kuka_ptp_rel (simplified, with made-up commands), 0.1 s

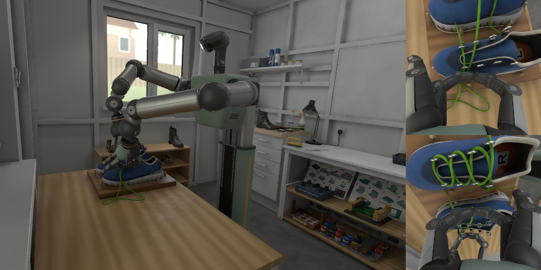R joints 111 20 -123 94 -61 31 -11, 517 -97 921, -19 10 -98, -97 10 20, 0, tips 0 -8 130, 23 78 145, 0 5 131, -23 86 142. L joints 88 32 -101 87 -53 24 136, 552 27 885, -14 -55 -82, -97 25 -1, 0, tips 0 9 129, 23 -95 135, 0 -5 132, -23 -96 134. Torso joints 713. Base. Camera 876 1026 1216, -58 -80 -17, -82 58 5

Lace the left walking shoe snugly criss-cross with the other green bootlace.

R: PTP_REL {A1 0.67, A2 0.13, A3 0.15, A4 1.18, A5 -0.27, A6 -1.26, A7 0.77}
L: PTP_REL {A1 -0.01, A2 -0.01, A3 -0.02, A4 -0.09, A5 0.01, A6 0.07, A7 -0.07}
L: SET_ring({ring_x 0.0, ring_y -0.9, ring_z -0.6})
